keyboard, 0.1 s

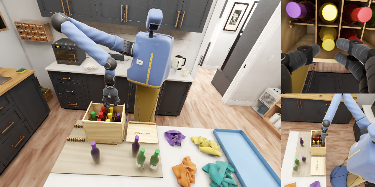R -178 727 793, -1 100 -1, -100 -1 -1, 28, tips 0 -27 176, 15 24 178, -15 24 178. Base. Camera 1016, 5 59 80, 100 -9 0

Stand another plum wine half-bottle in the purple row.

> d6 r11 s6 q1 z3
